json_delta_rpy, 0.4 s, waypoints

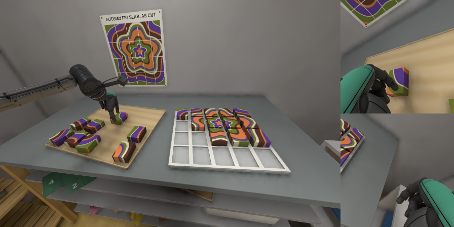R 450 -380 226, 0 1 -100, 100 0 0, 40, tips 15 9 124, 15 84 125, 6 44 74, -9 40 66, -21 39 60. L 552 421 102, 0 -1 -100, -88 -47 0, 39, tips 15 -10 124, 15 -83 125, 6 -44 74, -10 -40 66, -21 -39 59. Base. Head 18 21. Camera 179 29 389, 80 29 -53, 30 -95 -6

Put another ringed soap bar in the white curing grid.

{"right": {"position": {"x": 0.1, "y": 0.1, "z": 0.0}, "grip": 0.41, "thumb": {"thumb_x": 0.0, "thumb_y": 0.2, "thumb_z": 0.0}, "index": {"index_x": 0.0, "index_y": -0.1, "index_z": 0.0}, "middle": {"middle_x": 0.0, "middle_y": -0.1, "middle_z": 0.2}, "ring": {"ring_x": 0.0, "ring_y": 0.0, "ring_z": -0.5}, "little": {"little_x": 0.1, "little_y": 0.0, "little_z": 0.0}}, "left": {"position": {"x": -10.6, "y": 91.4, "z": -7.8}, "rotation": {"roll": 0.6, "pitch": 0.3, "yaw": 36.3}, "thumb": {"thumb_x": -0.1, "thumb_y": 0.1, "thumb_z": 0.0}, "index": {"index_x": 0.0, "index_y": -0.2, "index_z": 0.0}, "middle": {"middle_x": 0.0, "middle_y": 0.0, "middle_z": 0.1}, "ring": {"ring_x": -0.1, "ring_y": 0.1, "ring_z": 0.0}, "little": {"little_x": 0.3, "little_y": 0.0, "little_z": 0.0}}, "base": {"forward": -0.1, "left": 0.0, "turn_left": 0.0}}
